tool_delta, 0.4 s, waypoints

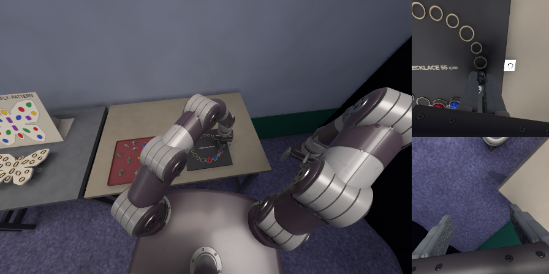R 416 657 284, -1 100 0, -87 0 49, 94. L 92 749 442, -1 100 -1, 100 1 -5, 13. Base. Camera 794, 0 83 55, 100 0 0

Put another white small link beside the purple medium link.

R500500500 L498501515499500497496 B500500500
